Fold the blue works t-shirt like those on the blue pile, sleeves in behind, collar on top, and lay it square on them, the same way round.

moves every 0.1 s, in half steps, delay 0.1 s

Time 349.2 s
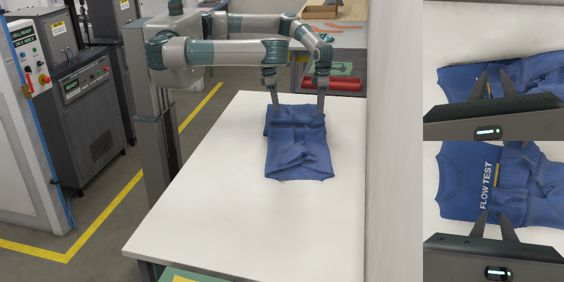C529 R566693666518598497484500401035e549599588 L613693654500600500484501401036e588609733

R493520477 L496520490
hold
R496502498
hold
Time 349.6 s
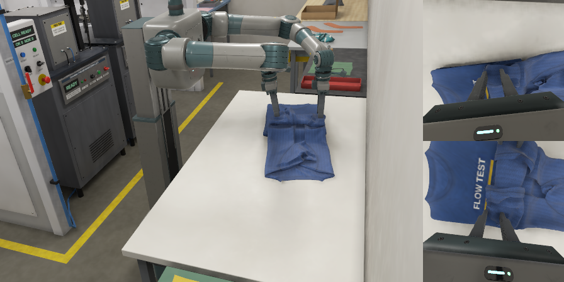C529 R566696663518598497484500401035e549601586 L613695652500600500484501401036e588610731

hold
R499498498 L497498500
hold
R499502498 L497502500
R497506500 L497506500
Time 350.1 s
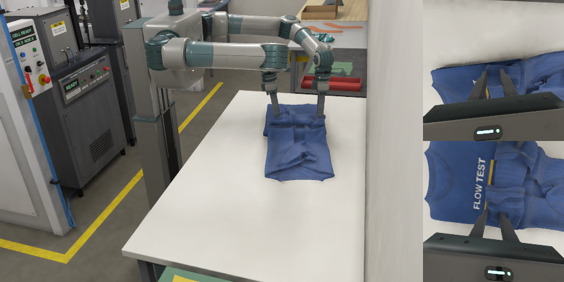C529 R566696663518598497484500401035e549601586 L613696652500600500484500401036e588610732

R497510500 L497510500
R497510500 L499510498
R497510497 L497508497
R497510497 L497508497
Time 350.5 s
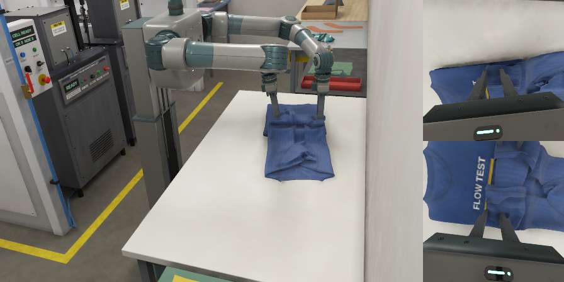C529 R566698664518598497484500401035e549603586 L613698652500600500484501401036e587612731

R496510498 L497510500
R497512500 L497510500
R497512500 L497510500
R497512500 L499510498
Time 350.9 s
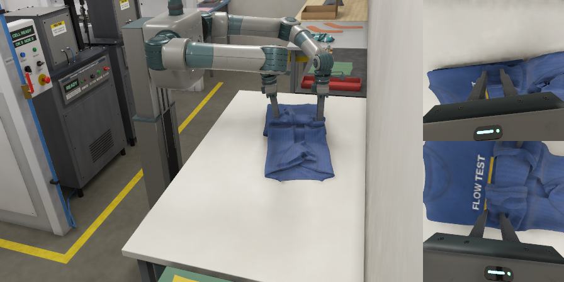C529 R566700663518598497484500401035e549604586 L613700652500600500484500401036e587613731

R499512498 L499512498
R499498498 L497496500
hold
hold
